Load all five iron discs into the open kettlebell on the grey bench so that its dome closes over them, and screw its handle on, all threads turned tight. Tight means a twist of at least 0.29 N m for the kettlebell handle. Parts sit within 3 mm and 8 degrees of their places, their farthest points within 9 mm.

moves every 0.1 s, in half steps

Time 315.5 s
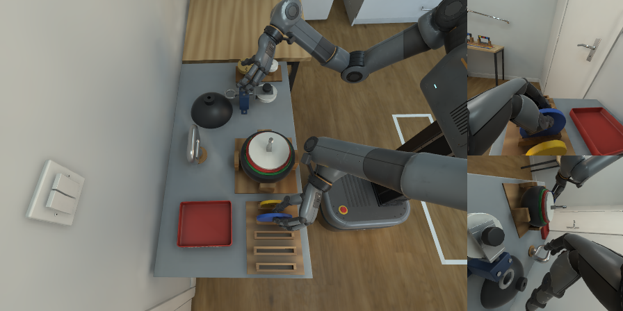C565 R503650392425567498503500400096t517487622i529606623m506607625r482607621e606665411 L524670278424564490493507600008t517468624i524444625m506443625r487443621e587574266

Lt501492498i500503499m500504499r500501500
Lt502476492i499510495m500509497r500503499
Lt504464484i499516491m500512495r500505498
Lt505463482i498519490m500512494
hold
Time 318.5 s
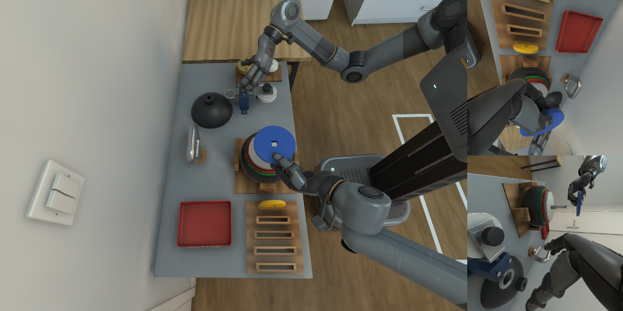C565 R502650392426567498503500400096t517487622i529606623m506607625r482607621e606665411 L521636310433488573506401489004t516466623i524446624m506445625r487444620e623593221

L498530552507500499500
L501524539
L501514526
L502504513
hold
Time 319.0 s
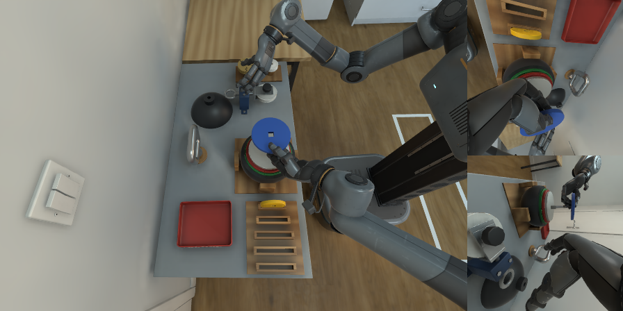C565 R502650392426567498503500400096t517487622i529606623m506607625r482607621e606665411 L520642318433486573506401486004t516466623i524446624m506445625r487444620e616596224

L502496501
hold
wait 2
Lt508464482m500514493r500504499
L503494502
hold
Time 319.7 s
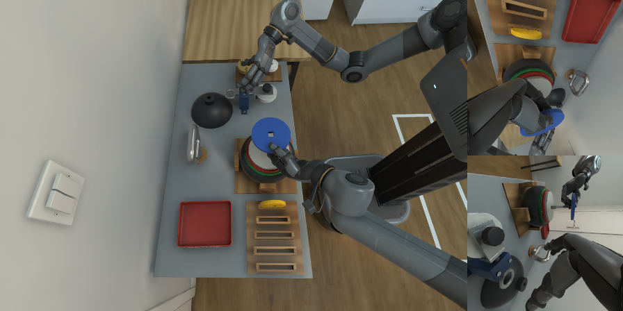C565 R502650392426567498503500400096t517487622i529606623m506607625r482607621e606665411 L520642318433486573506401486004t517466623i524446624m506445625r487444621e616596224

L502496501
hold
hold
L502498501500502500500
L502500501498504499500
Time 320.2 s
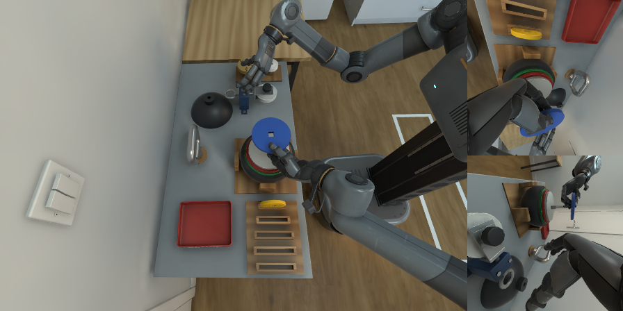C565 R502650392426567498503500400096t517487622i529606623m506607625r482607621e606665411 L520642318434487574506401487004t517466623i524446624m506445625r487444621e616596224

L503506499496504500500
L503512499494504499500
L502518501494502499500
L502522501497502498500
L502522504496502495500
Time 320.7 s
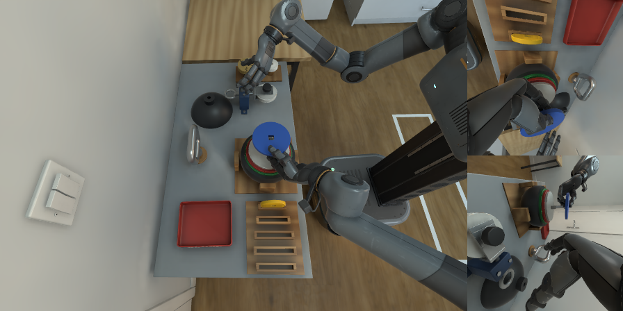C565 R502650392426567498503500400096t517487622i529606623m506607625r482607621e606665411 L521648318436492576503400493004t517466623i524446624m506445625r487444621e614595225

L501520503490500490500
L501510503482500483500
L502504504475500479500e468400553
L502500505472500477500
L502500505471500474500
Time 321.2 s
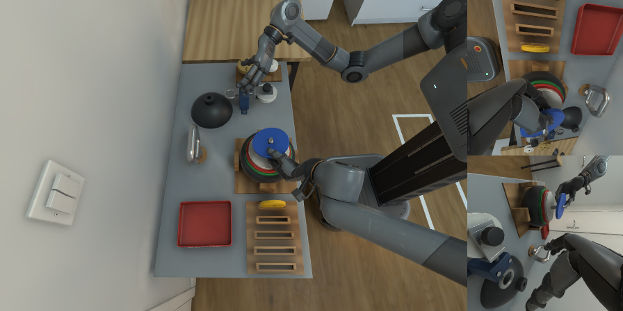C565 R502650392426567498503500400096t517487622i529606623m506607625r482607621e606665411 L521652318437520575486402514004t517466623i524446624m506445625r487444621e607577235

L502502505469500473500e472436565
L501502507469502473500e473462556
L501502510470502476500e472480549
L502502508473502478500e471490543
L504500509480500482500e477496533
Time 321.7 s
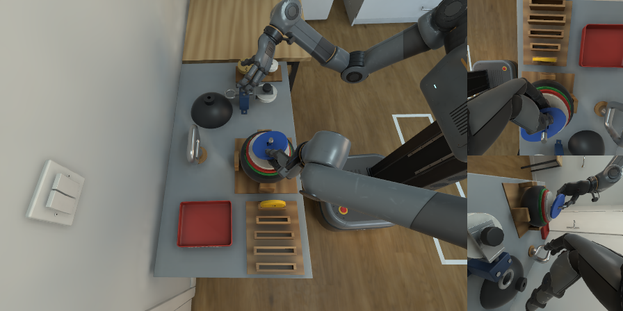C565 R502650392425567498503500400096t517487622i529606623m506607625r482607621e606665411 L520653318445552565466415540004t518465623i524445625m506445625r487445621e600566249

L504502509486500488500e483502522
R501500503 Lt505466483m500514491r500504499e489506512
L503504506
hold
hold
L503506506499502497500t502482494i499511496m500508497r500502499
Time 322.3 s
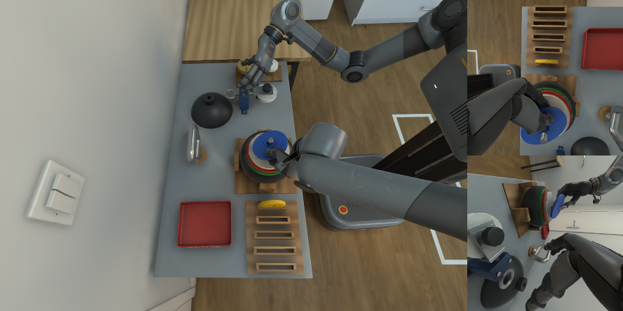C565 R502650392426567498503500400096t517487622i529606623m506607625r482607621e606665411 L520654318446556563464417543003t518464623i524444625m506445625r487445621e599566252

Lt499500500i500501500m500501500r500500499
Lt500501500i500499500m500499500r500499500
Lt500502500i500499500m500499500r500498500
R500500500 L502502504i500498499m500498499r500498500
Lt500502499i500498499m500498499r500498500
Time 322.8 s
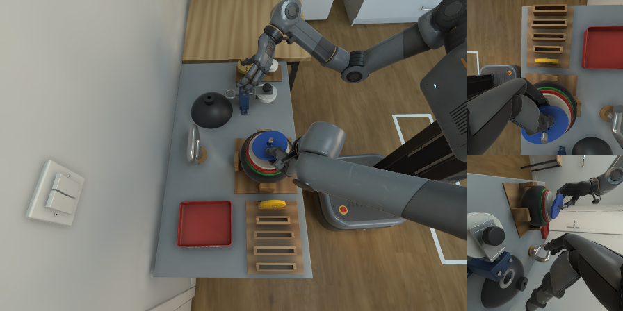C565 R502650392426567498503500400096t517487622i529606623m506607625r482607621e606665411 L520654319447557563463418544009t518467623i525440625m506441625r486442621e598566252

Lt499507500i501492499m500491499r499494499
Lt499505500m500492499r499493499
Li500496500m500493499r499493499
Lm500497499r500497499
Li500502500r500500499
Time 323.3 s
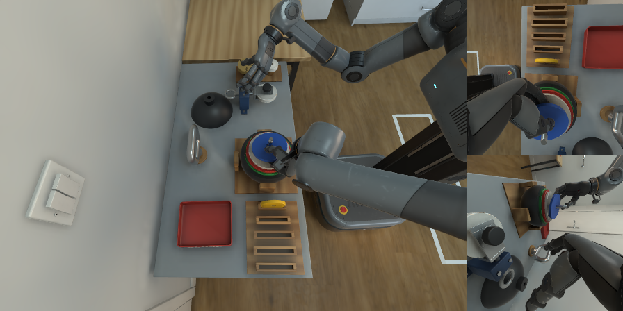C565 R502650392426567498503500400096t517487622i529606623m506607625r482607621e606665411 L520655319447557563463418544023t518472623i525433625m506431624r485430621e598566252

L503494499m500501500r500502499
L504494498i500503500m500502500r500504499
L505492496m500503500r500505499
L508494491i500503499r501506499
L510494487i500503499m500503500e509504484
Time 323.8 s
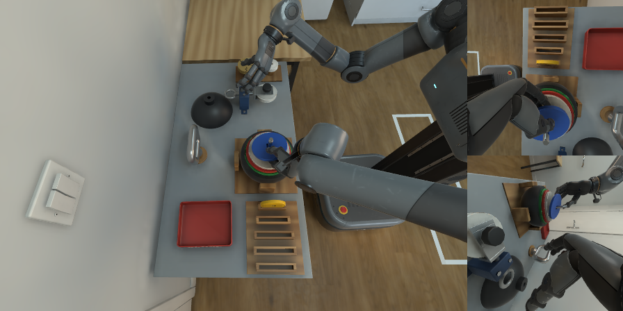C565 R502650392426567498503500400096t517487622i529606623m506607625r482607621e606664411 L522654317447557563463418544022t517472623i525435625m506433624r486432621e599566251

L513496485497500501500i500503499m500503500r500505500e511504481
L514494480495500502500r500505500e513502482
L513492477489502503500e513494489
L514492476478502506500i500499500e512486500
L513496473466504511500e506476515
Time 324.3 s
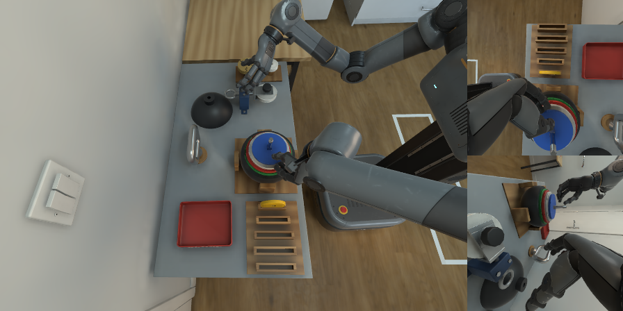C565 R502650392426567498503500400096t517487622i529606623m506607625r482607621e606665411 L525652311445562556467423554020t517472623i525436624m506435625r486437621e603565247

L511506469455506514500r500498500e498474529
L509518468447506516500e485482538
L509530468443506519500e475490548
L508538465441506519500m500499500r500499500e469498551
L509542464441504519500e464500567
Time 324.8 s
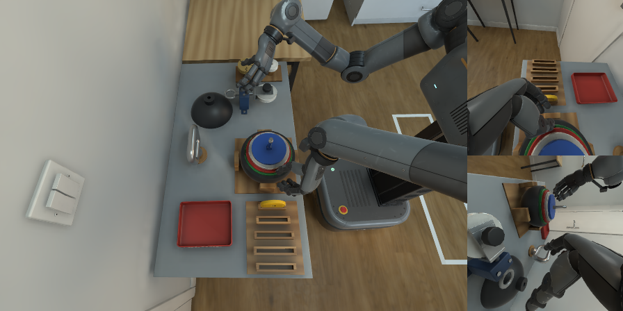C565 R502650392426567498503500400096t517487622i529606623m506607625r482607621e606665411 L527659301437573526483454587020t517472623i525435624m506435625r486435621e598561257

L509538464443504520500e464502576
L511530465441506519500e462518566
L510522466443506519500e465524561
L509514473453506517500
L507508479464504512500
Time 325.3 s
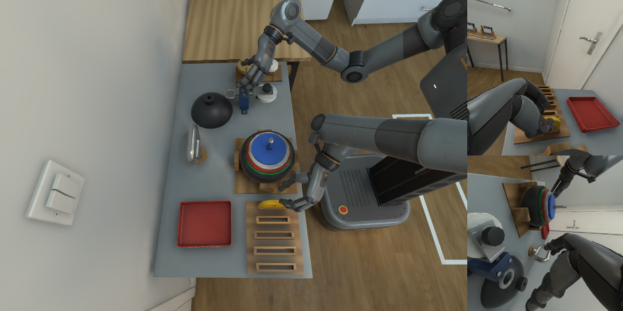C565 R502650392426567498503500400096t517487622i529606623m506607625r482607621e606665411 L529664292426567496493498600021t517472623i525435624m506435625r486435621e590564274

L506504485475500507500e485516526
L503502490486500504500e491514508
R501500498 L500502496495500502500e496506502
Le499502502
L502500501
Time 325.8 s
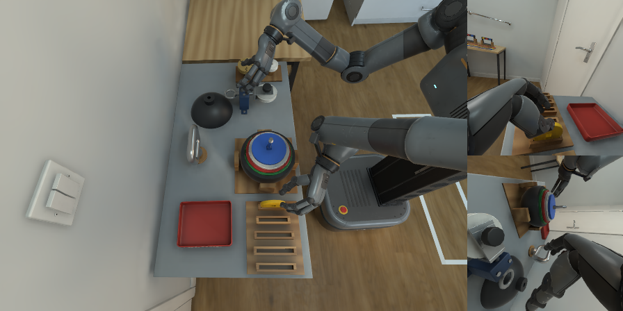C565 R502650392426567498503500400096t517487622i529606623m506607625r482607621e606665411 L529665290424564490493507600021t517472623i525435624m506435625r486435621e588567278

hold
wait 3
L500502500
hold
hold
hold
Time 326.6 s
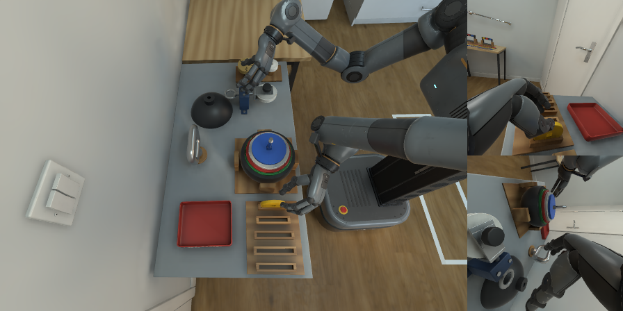C565 R502650392426567498503500400096t517487622i529606623m506607625r482607621e606665411 L529665290424564490493507600021t517472623i525435624m506435625r486435621e587567278

L497506498
L492514498
L488524498499502502500
L484534500
L484536500e484540496
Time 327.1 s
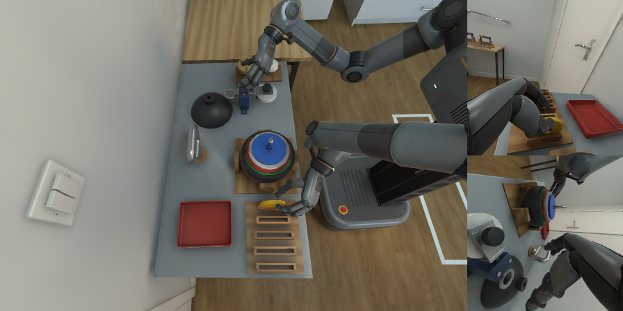C565 R503650392426567498503500400096t517487622i529606623m506607625r482607621e606665411 L526671290423564491494507600021t517472623i525435624m506435625r486435621e585571279

L485534498e486542480
L488526498e489532487
L492516498
L497506501
hold
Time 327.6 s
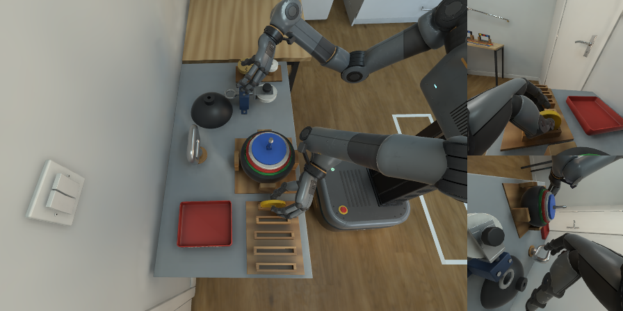C565 R503650392426567498503500400096t517487622i529606623m506607625r482607621e606664411 L524676289423564491494507600021t517472623i525435624m506435625r486435621e583578277

hold
L500500500
Lt499499500i500502500m500503500r500502500
L500500500498500499500t499496500i500504500m500505500r500504500
Lm500505500r500504500
Li500504500m500505500r500505500
Lt500497500i500504500m500505500r500505500
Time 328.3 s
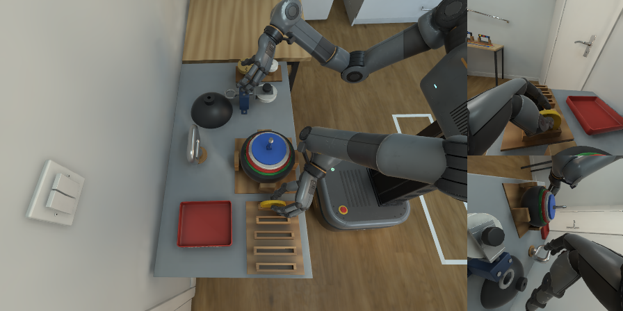C565 R503650392426567498503500400096t517487622i529606623m506607625r482607621e606665411 L524676289424564490494508600013t517469623i525439624m506440625r486439621e583579278

Lt500497500i500504500m500505500r500505500
Lt500497500i500504500m500505500r500505500
Lt500501500i500504500m500501500r500505500
Li500505500r500499500
Li500505500
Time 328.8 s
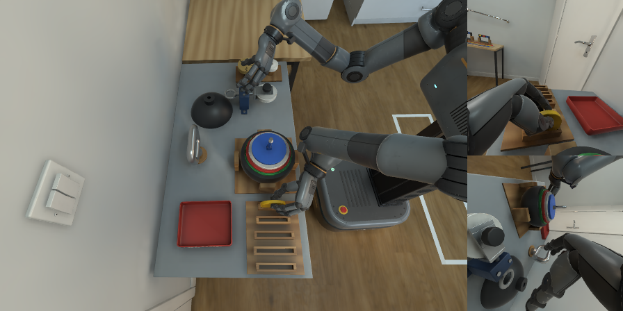C565 R503650392425567498503500400096t517487622i529606623m506607625r482607621e606665411 L524676289424564490494508600009t516469624i524445625m506444625r487445621e583578278

Lt502485496i500505498m500505498r500502499
Lt503471489i499512494m500509496r500504499
Lt505462482i499518490m500512494r500505498
L500494500t505465483r500505498
L502486501i498520490
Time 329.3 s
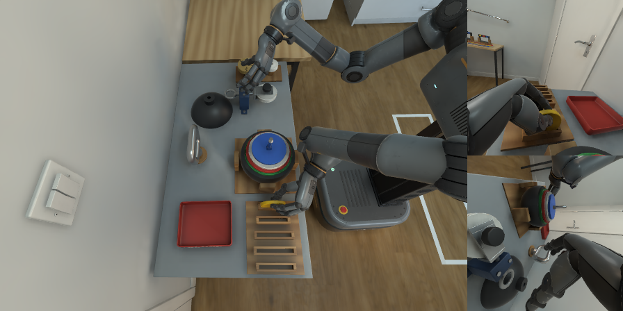C565 R502650392426567498503500400096t517487622i529606623m506607625r482607621e606665411 L524676289424564490494508600004t516465623i524445624m506445624r487445621e583578277

L501470503504500500500
L501454503507500499500
L502444505516502500500
L502438508528504500500
L500444509544504500500
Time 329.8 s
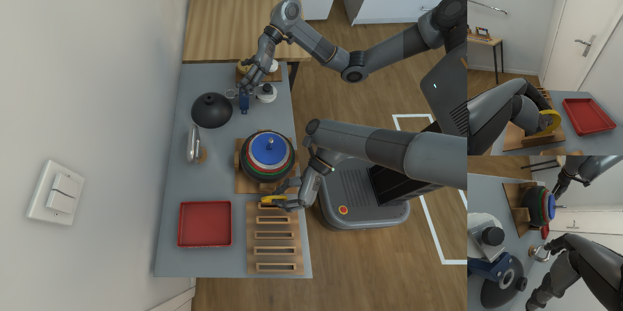C565 R502650392426567498503500400096t517487622i529606623m506607625r482607621e606664411 L524665291424565499495495600004t516465623i524445624m506445624r487445621e589568269

L499452511554504498500
L498456512558504499500
L498460515561504498500
L498462515563506499500e564504415
L498462515563506499500e563512421
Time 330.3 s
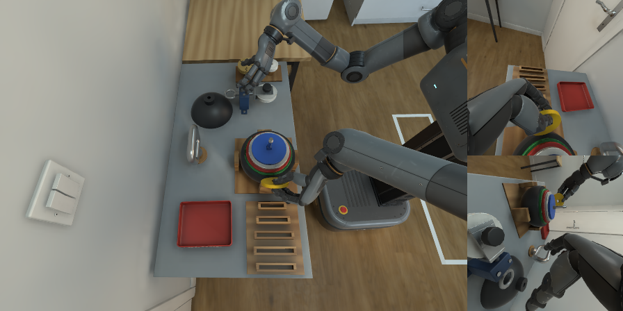C565 R502650392426567498503500400096t517487622i529606623m506607625r482607621e606665411 L523653296426556536498444583004t516465623i524445624m506445624r487445621e604565246

L498462515564506497500e560522426
L498462515564506497500e556530433
L498464515563506499500e551538442
L499466518563506499500e545544450
L497468521561506498500
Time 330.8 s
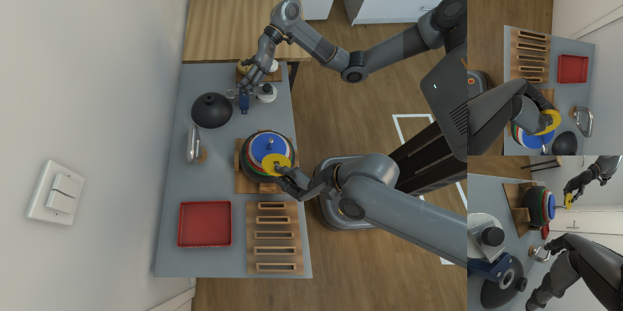C565 R502650392426567498503500400096t517487622i529606623m506607625r482607621e606665411 L523643301429531563499410544004t516465623i524445624m506445624r487445621e619573229

L497474526556506499500
L494486538543504501500
L495498553531502502500
L497508563519502499500
L498516561
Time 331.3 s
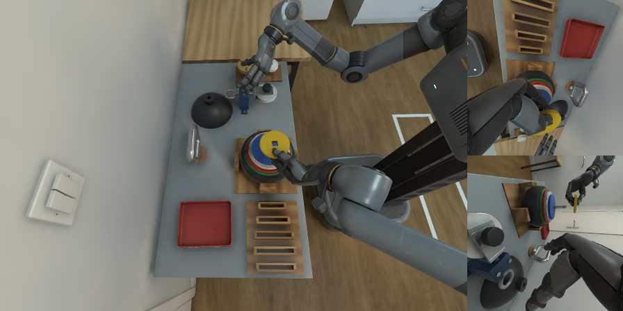C565 R502650392426567498503500400096t517487622i529606623m506607625r482607621e606665411 L522639314431503572500400504004t516465623i524445624m506445624r487445621e617582227

L498514547
L499508530
L502502513
hold
hold
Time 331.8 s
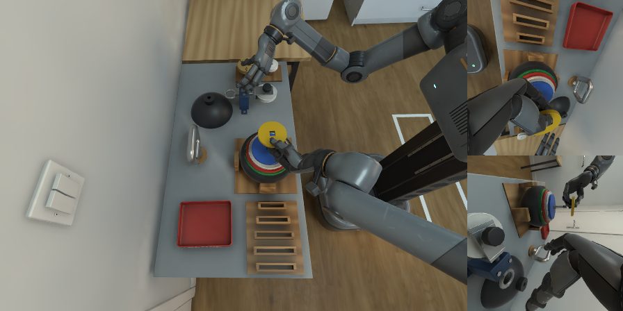C565 R502650392426567498503500400096t517487622i529606623m506607625r482607621e606665411 L521641321431503573500400504004t516465623i524445624m506445624r487445621e611580231

hold
L500502500500502500500
L498504499500504500500
L498510496500504500500
L498516496500504500500
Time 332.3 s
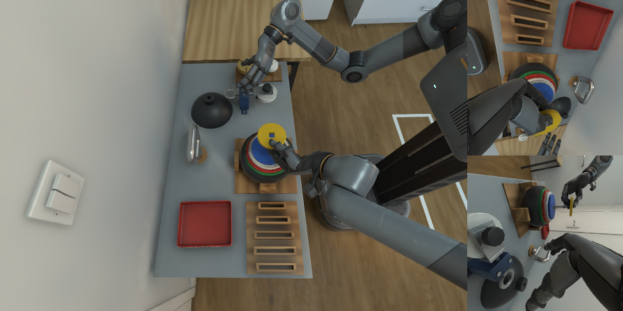C565 R502650392426567498503500400096t517487622i529606623m506607625r482607621e606665411 L521643321433504574500400504004t516465623i524445624m506445624r487445621e611582230

L500522500498504499500
L502524501497502498500
L502520501493502492500
L501516503487500486500e483476522
L501512503480500482500
